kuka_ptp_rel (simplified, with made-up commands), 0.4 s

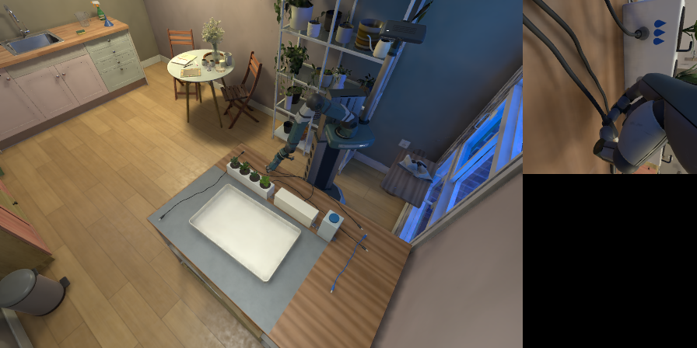R joints 78 51 117 -33 -62, 149 -535 851, -45 -47 -76, 83 -53 -16, 3, tips 18 34 106, 19 58 108, 6 45 63. Torso joints 708. Base. Camera 1271 -690 2159, -63 6 -77, 8 100 2

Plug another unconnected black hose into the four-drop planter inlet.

PTP_REL {A1 -0.54, A2 -0.57, A3 -2.97, A4 6.31, A5 -15.01}
GRIP(0.0)
